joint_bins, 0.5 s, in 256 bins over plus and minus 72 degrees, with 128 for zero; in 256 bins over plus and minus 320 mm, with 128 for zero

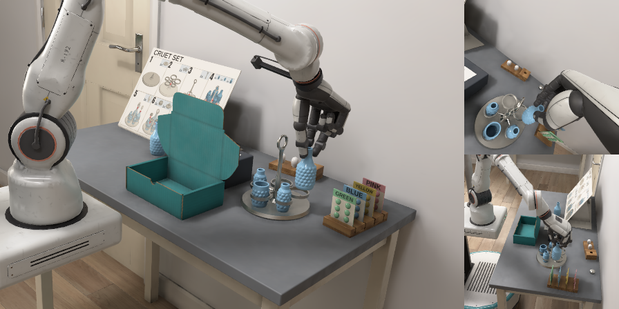R joints 41 13 99 22 52 -78, 575 -313 965, -1 0 -100, 100 4 -1, 10, tips 21 49 176, 34 79 178, 9 82 177, -14 60 80, -31 59 73. Torso joints 426. Base. Camera -476 -986 1388, 71 62 -35, 68 -73 8

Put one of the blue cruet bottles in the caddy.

124 127 132 131 122 131 0 128 128 128 128 128 128 128 128 128 128 128 128 128 128 128 128 128 128 128
